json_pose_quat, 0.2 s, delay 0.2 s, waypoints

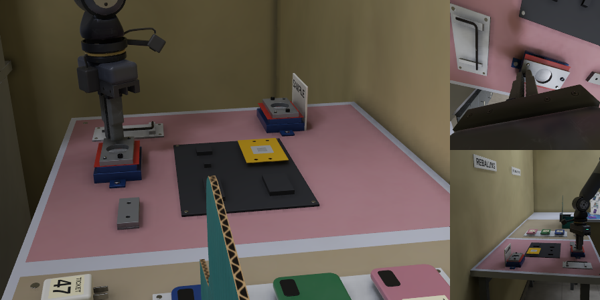R 403 10 50, 1 0 -100, 27 -96 0, 7. Camera 204 -870 368, 38 85 -37, 91 -42 -2
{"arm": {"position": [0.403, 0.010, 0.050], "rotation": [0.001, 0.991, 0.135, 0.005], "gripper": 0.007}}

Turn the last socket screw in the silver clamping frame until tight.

{"arm": {"position": [0.402, 0.010, 0.051], "rotation": [0.000, 0.938, 0.346, 0.004], "gripper": 0.013}}
